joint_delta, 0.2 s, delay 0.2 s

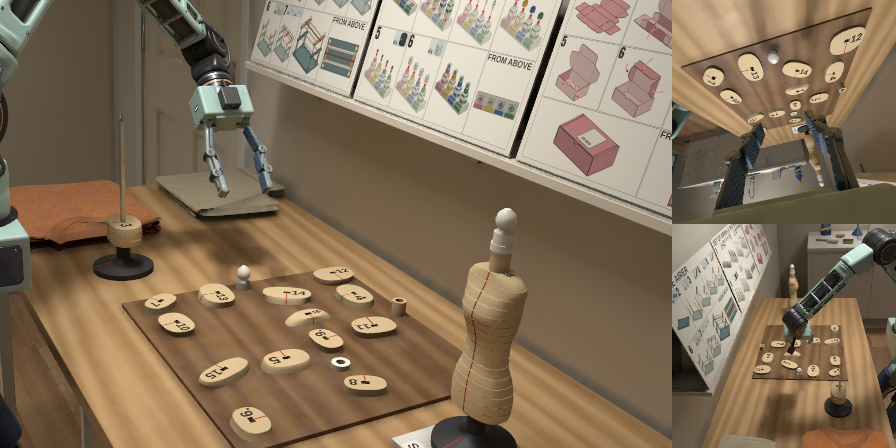R joints -41 40 -17 94 -29 71 -49, 495 65 209, -1 -69 -73, 100 -1 -1, 70. Torso joints 393. Base. Camera -115 -1189 634, 51 79 -33, 85 -52 7

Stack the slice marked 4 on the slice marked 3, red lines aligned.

R584630495395485434465500 B500500500
